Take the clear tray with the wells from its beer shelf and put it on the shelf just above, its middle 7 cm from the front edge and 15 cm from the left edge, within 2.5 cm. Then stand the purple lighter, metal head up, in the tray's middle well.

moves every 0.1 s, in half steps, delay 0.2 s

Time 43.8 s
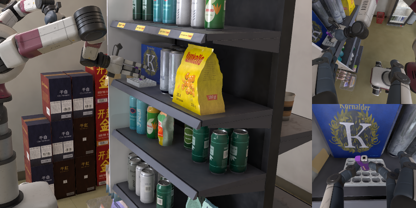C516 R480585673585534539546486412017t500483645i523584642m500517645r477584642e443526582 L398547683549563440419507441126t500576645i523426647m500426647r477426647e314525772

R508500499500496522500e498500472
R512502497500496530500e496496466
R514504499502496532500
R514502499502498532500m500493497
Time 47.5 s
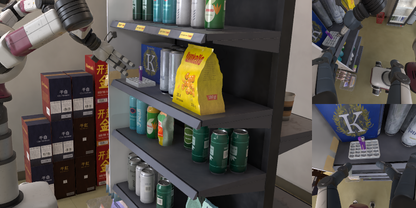C516 R463575659564564543550507414058t500461645i523603629m500537646r477603629e434516558 L398547683549563440419507441126t500576645i523426647m500426647r477426647e314524772

hold
hold
hold
hold
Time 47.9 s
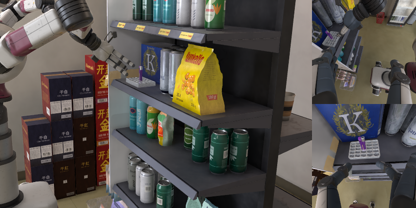C516 R463575659564564543550507414058t500461645i523603629m500537646r477603629e434516558 L398547683549563440419507441126t500576645i523426647m500426647r477426647e314524772

hold
hold
hold
hold
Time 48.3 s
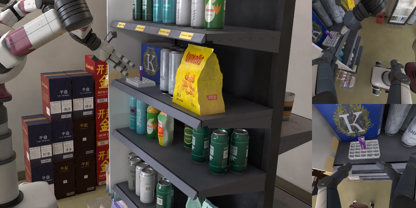C516 R463575659564564543550507414058t500461645i523603629m500537646r477603629e434516559 L398547683549563440419507441126t500576645i523426647m500426647r477426647e314524772

hold
hold
hold
hold
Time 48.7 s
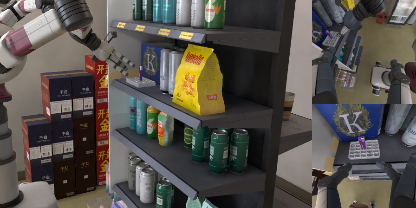C516 R463575659564564543550507414058t500461645i523603629m500537646r477603629e434516559 L398547683549563440419507441126t500576645i523426647m500426647r477426647e314524772

done
